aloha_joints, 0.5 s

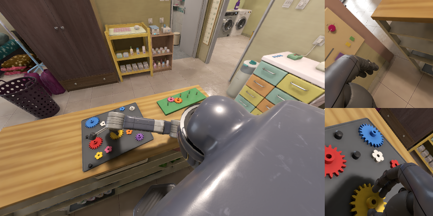R joints 39 37 -73 101 10 -84 47, 513 -129 844, 0 0 -100, 99 -10 0, 28, tips 15 25 124, 24 68 125, 6 67 125, -10 40 66, -21 39 59. L joints 106 4 -61 127 12 -92 -10, 331 411 875, 0 0 -100, -87 -50 0, 96, tips 15 12 123, 21 -106 124, 4 -106 125, -13 -107 122, -28 -104 102. Torso joints 559. Base. Head -50 48. Camera 84 -60 1419, 43 -51 -74, -76 -65 0
[1.851, 0.075, -1.058, 2.212, 0.211, -1.611, -0.170, 1.00, 0.015, 0.012, 0.123, 0.021, -0.106, 0.124, 0.004, -0.106, 0.125, -0.013, -0.107, 0.122, -0.028, -0.104, 0.102, 0.675, 0.654, -1.270, 1.765, 0.176, -1.470, 0.820, 0.29, 0.015, 0.025, 0.124, 0.024, 0.068, 0.125, 0.006, 0.067, 0.125, -0.010, 0.040, 0.066, -0.021, 0.039, 0.059, 0.559, 0.000, 0.000, 0.000, -0.865, 0.835]

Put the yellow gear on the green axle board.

[1.850, 0.078, -1.058, 2.212, 0.212, -1.612, -0.168, 1.00, 0.015, 0.012, 0.123, 0.021, -0.106, 0.124, 0.004, -0.106, 0.125, -0.013, -0.107, 0.122, -0.028, -0.104, 0.102, 0.694, 0.643, -1.303, 1.744, 0.164, -1.432, 0.829, 0.16, 0.015, 0.029, 0.124, 0.024, 0.061, 0.125, 0.006, 0.058, 0.125, -0.010, 0.040, 0.066, -0.021, 0.039, 0.060, 0.559, 0.000, 0.000, 0.000, -0.865, 0.835]
